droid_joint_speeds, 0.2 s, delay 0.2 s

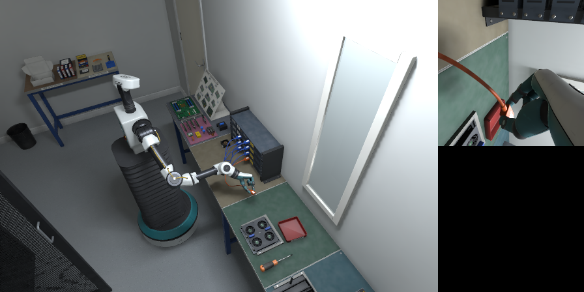R joints 2 59 84 15 -49 -12, 446 -698 136, 0 -77 -63, 99 8 -9, 8, tips 15 29 125, 15 60 126, 7 45 63, -10 42 56, -22 42 51. Torso joints 403. Base. Camera -166 -1552 1564, 31 64 -70, 87 -49 -6

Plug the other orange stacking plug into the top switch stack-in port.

[-0.17, 0.54, 0.69, 0.46, -0.38, -0.38, 1.00, 0.000, 0.011, 0.000, 0.000, -0.010, -0.001, 0.000, 0.000, 0.000, 0.000, 0.000, 0.000, 0.000, 0.000, 0.000, 0.000, 0.000, 0.000, 0.00]
